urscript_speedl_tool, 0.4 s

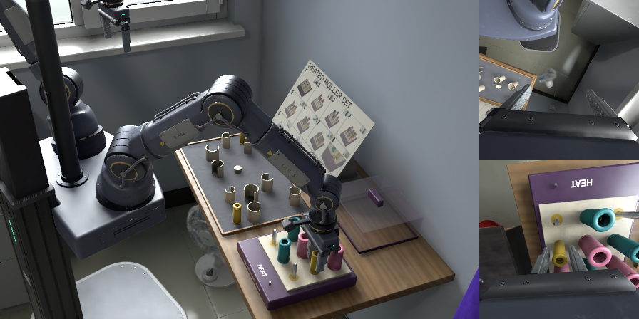R 214 1073 1002, -1 100 0, -35 0 94, 37. L -368 791 1653, 0 100 0, -62 0 78, 110. Base. Camera 1161, 1 60 80, 100 -2 0

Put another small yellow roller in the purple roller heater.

speedl(in_tool([0.021, 0.054, -0.126, 0.00, 0.00, 0.00]), a=5) # right
rq_move(168) # right
speedl(in_tool([0.001, 0.001, 0.000, 0.00, 0.00, 0.00]), a=5) # left
rq_move(0) # left
set_base([0.000, 0.000, 0.000])
